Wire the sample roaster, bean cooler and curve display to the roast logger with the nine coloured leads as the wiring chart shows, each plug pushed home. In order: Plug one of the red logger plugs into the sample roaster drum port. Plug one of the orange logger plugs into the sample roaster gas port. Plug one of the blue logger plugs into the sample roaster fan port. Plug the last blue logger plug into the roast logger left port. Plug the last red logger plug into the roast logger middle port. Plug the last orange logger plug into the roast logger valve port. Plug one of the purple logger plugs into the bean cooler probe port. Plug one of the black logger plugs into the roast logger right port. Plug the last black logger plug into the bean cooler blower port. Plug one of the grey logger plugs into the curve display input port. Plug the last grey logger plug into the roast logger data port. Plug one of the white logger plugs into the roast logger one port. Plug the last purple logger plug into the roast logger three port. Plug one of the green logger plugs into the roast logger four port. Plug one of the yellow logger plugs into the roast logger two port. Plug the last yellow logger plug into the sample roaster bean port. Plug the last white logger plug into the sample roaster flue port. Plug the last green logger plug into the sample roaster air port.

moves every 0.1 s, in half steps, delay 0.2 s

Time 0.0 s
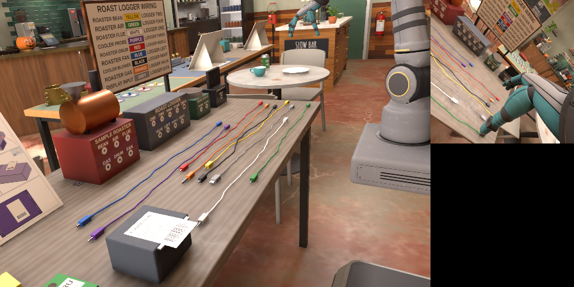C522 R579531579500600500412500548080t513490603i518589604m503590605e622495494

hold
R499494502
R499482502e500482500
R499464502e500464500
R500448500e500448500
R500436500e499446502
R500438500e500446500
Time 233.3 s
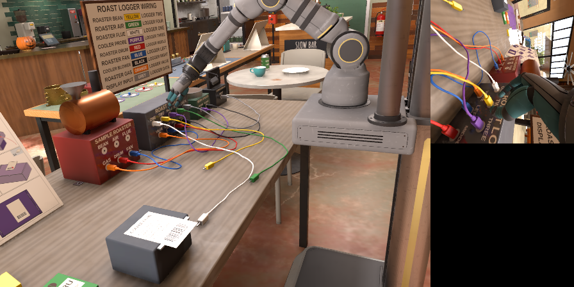C522 R459578542456587521445492417015t514520604i513558605m506537560e544494516

R573512569469536494500
R573512569469538494500
R573512569469538494500e513496525
R575510567469538494500
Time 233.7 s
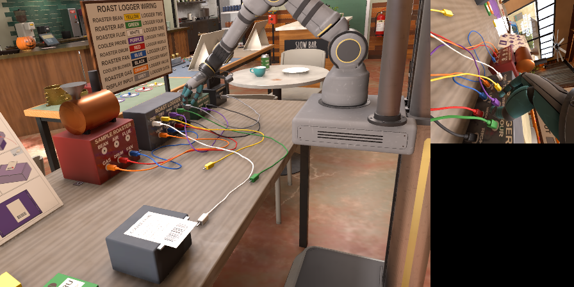C522 R472580553462592514428481433015t513520604i513558605m506537562e548492521

R573510569471536495500
R575512567469536494500
R575514570469536494500
R576512568469538494500
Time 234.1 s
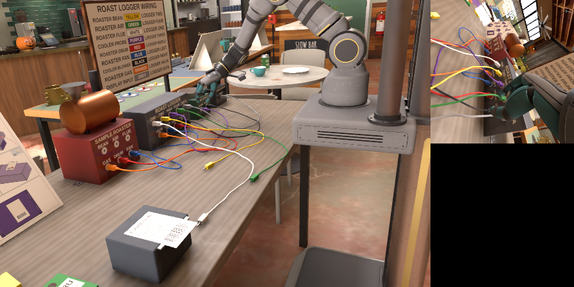C522 R484582564467594505415473454015t513520604i513558605m506537562e550491526

R576512568471538495500
R576512568471538495500
R573512569471536495500
R573512569469536494500
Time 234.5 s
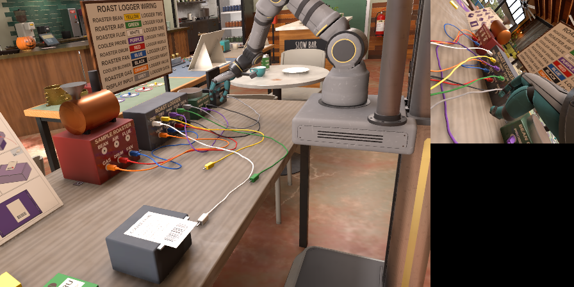C522 R499584576470595494406470482015t513520604i513558605m506537562e553493533

R575514567469536494500
R576514568469538494500
R575514567471538495500
R575512567471538495500
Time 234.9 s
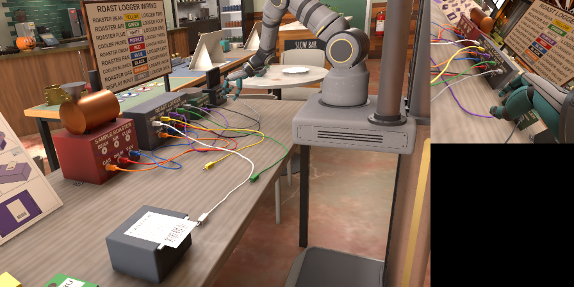C522 R510586586471594484404471504015t513520604i513558605m506537562e555496539

R576512568471538495500
R576512568469536494500
R576514568469536494500
R575514567469536494500
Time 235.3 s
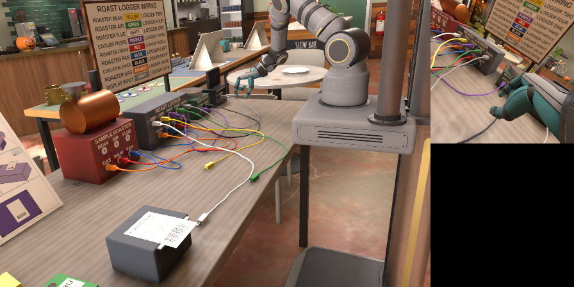C522 R522588597469592475407477530015t513520604i513558605m506537562e559499546

R575514567471538495500
R576512566471538495500
R574514564472536494500
R568512560474532495500
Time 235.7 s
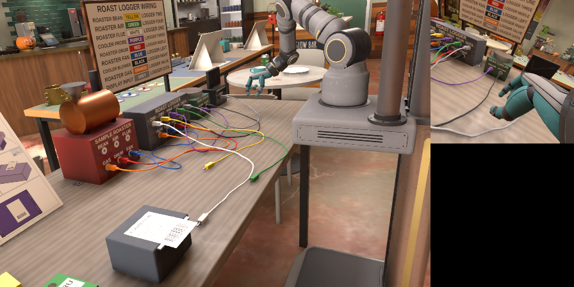C522 R535590608465587465416487552015t513520604i513558605m506537562e563505553

R558510549478528496500
R544508538484524498500
R532506527488518499500
R519504517
